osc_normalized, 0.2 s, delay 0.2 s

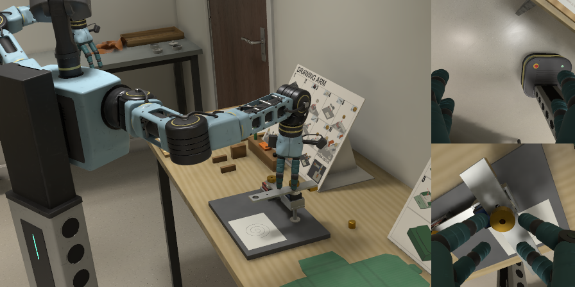R 268 -551 137, -4 8 -100, -86 -51 -1, 31, tips 19 -23 131, 19 24 131, -19 23 131, -19 -23 131. L 406 426 290, 0 0 -100, 0 -100 0, 112, tips 19 66 131, 19 -66 131, -19 -66 131, -19 66 131. Base. Camera -816 -1293 830, 68 61 -40, 64 -76 -8

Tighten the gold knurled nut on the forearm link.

[-0.007, -0.047, 0.001, 0.001, 0.000, 0.686, 0.45, 0.000, 0.000, 0.000, 0.000, 0.000, 0.000, 0.000, 0.000, 0.000, 0.000, 0.000, 0.000, 0.000, 0.000, 0.000, 0.000, 0.000, 0.000, -1.00, 0.000, 0.000, 0.000, 0.000, 0.000, 0.000, 0.000, 0.000, 0.000, 0.000, 0.000, 0.000, 0.000, 0.000, 0.000]
